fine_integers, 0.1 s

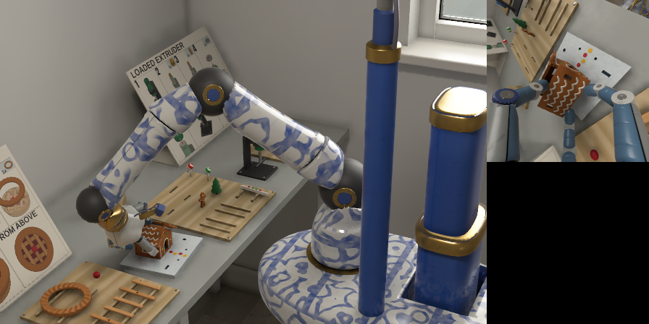R 498 130 62, 8 -66 -75, -11 74 -66, 56, tips 0 -42 147, 27 19 145, -27 19 145. Base. Camera -475 1357 1085, 44 -76 -48, -88 -48 -4
49764,13030,6221,-2076,28940,-10994,5624,0,-4176,14658,2721,1941,14508,-2692,1939,14539,0,0,0

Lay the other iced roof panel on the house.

49753,12633,6104,-2031,28824,-11114,4132,0,-3012,14452,2405,1250,14339,-2265,1285,14399,19,-11,0
